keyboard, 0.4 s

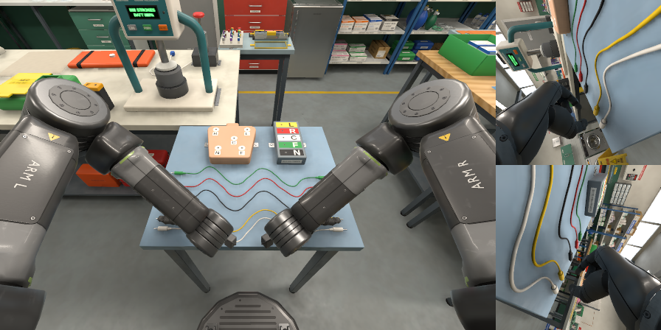R 235 514 263, 84 54 -2, 2 0 100, 11, tips 15 28 125, 16 65 125, 6 44 75, -10 40 66, -21 39 59. L -228 513 267, -84 54 1, -1 0 -100, 11, tips 15 -29 124, 15 -65 126, 6 -44 74, -10 -40 66, -21 -39 59. Base. Head 0 49. Camera 557, 0 76 65, 100 0 0

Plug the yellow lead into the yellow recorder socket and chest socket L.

R> d1 f10 w1 L> f10 w1
